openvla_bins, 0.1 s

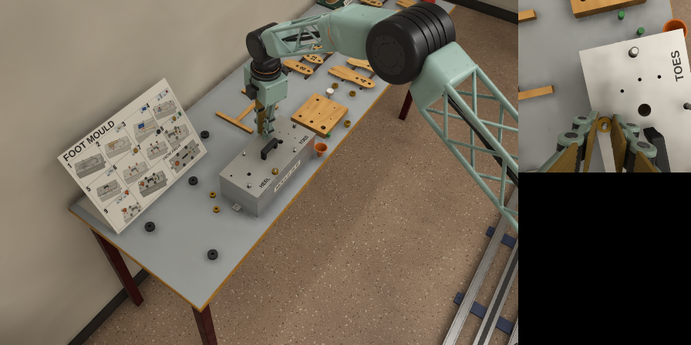R 17 -142 1449, -1 62 79, 55 66 -51, 20. Base. Camera 1187, 1 -62 -79

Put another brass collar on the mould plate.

128 128 128 128 128 128 51 128 128 128
